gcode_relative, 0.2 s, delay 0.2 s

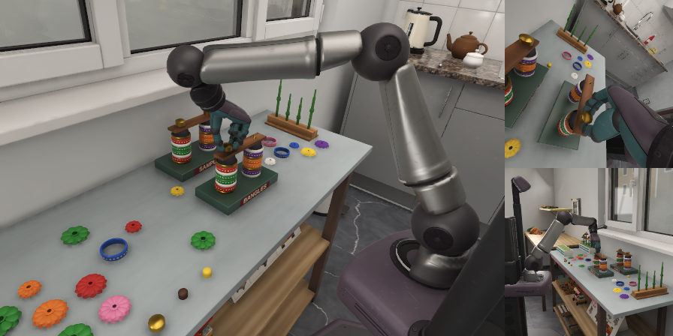R 487 245 161, 1 0 -100, 14 -99 0, 20, tips 14 30 124, 23 64 125, 6 64 125, -10 43 56, -22 42 51. Base. Camera -120 596 536, 69 -49 -53, -54 -84 8

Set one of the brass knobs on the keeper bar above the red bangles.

G91 G1 X0.0 Y0.0 Z0.0 A0.0 B0.0 C0.0 S20.9
M100 (thumb) -3.9 -12.1 2.1
M100 (index) 1.8 7.1 1.0
M100 (middle) 0.0 6.0 1.0
